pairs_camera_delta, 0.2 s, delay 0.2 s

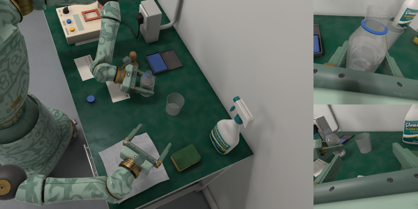R -11 112 863, 52 -63 57, 83 52 -19, 110. L -21 -78 1037, 92 26 28, -9 86 -50, 65. Camera 921, 10 -49 -87

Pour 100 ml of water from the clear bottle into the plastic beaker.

R: position x=+0 y=+0 z=+0 | L: position x=-1 y=+0 z=-1 grip=-6
